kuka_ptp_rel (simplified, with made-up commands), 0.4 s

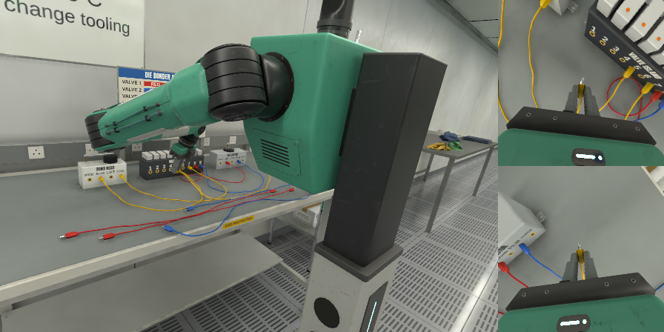R joints 84 60 -108 93 -115 60 -107, 644 -449 78, 29 -17 -94, -49 -87 0, 13. L joints 66 20 -83 90 47 -92 97, 640 68 80, 30 18 -94, 48 -88 -1, 13. Torso joints 737. Base. Camera -345 573 457, 70 -65 -29, -65 -75 11

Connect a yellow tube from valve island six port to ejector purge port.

R: PTP_REL {A1 -1.76, A2 -7.61, A3 0.95, A4 -8.30, A5 5.28, A6 -6.72, A7 -21.18}
R: GRIP(0.5)
L: PTP_REL {A1 1.33, A2 -10.55, A3 -0.70, A4 -16.09, A5 0.52, A6 10.55, A7 -21.61}
L: GRIP(0.0)
